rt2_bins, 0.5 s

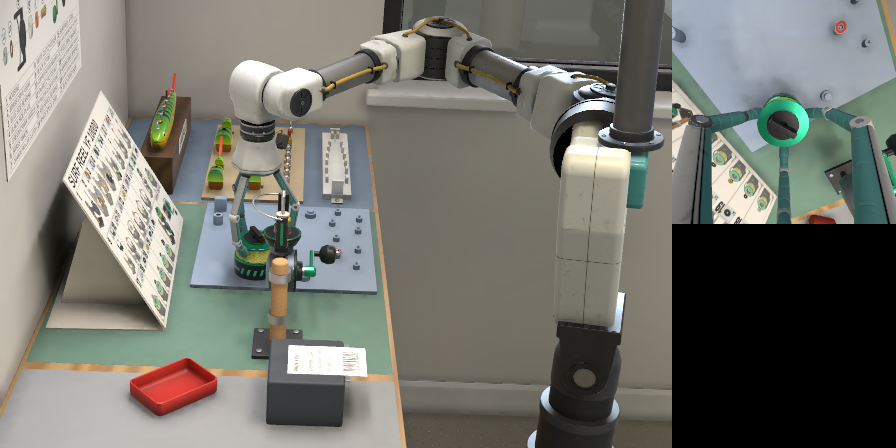R 598 -162 70, 0 0 -100, -73 69 0, 64, tips 0 -42 199, 35 20 199, -29 17 199. Camera 12 1514 951, 23 -88 -43, -96 -28 5

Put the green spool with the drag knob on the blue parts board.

0 128 128 126 128 128 128 153 127 112 130 143 143 131 121 135 129
